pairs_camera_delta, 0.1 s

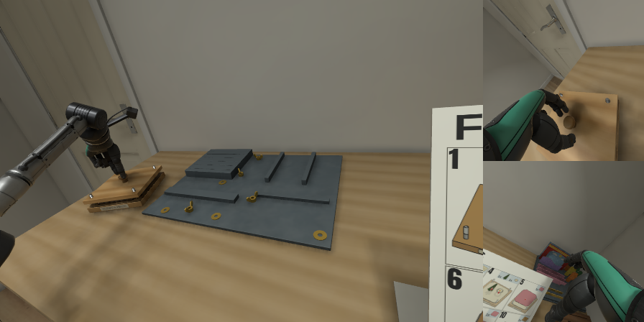R 447 -63 -96, 44 61 66, 46 -78 42, 96, tips 15 -12 123, 21 106 124, 4 106 125, -13 107 122, -28 104 102. L -381 34 692, 20 87 44, 64 23 -74, 41, tips 15 -15 125, 24 -72 126, 6 -72 125, -10 -41 64, -22 -40 58. Base. Head 39 11. Camera 330, -20 -89 -42

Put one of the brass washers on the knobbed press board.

R: position x=+0 y=+0 z=+0 thumb thumb_x=+0 thumb_y=+0 thumb_z=+0 | L: position x=-4 y=-18 z=-9 rotation rx=+0.0 ry=+0.0 rz=+0.1 grip=-6 thumb thumb_x=+0 thumb_y=-6 thumb_z=+0 index index_x=+0 index_y=+0 index_z=+0 middle middle_x=+0 middle_y=+0 middle_z=+0 ring ring_x=+0 ring_y=+0 ring_z=+2 little little_x=+0 little_y=+0 little_z=+2 | base forward=+0 left=+0 turn_left=+0.0 | head pan=-0.1 tilt=+0.0
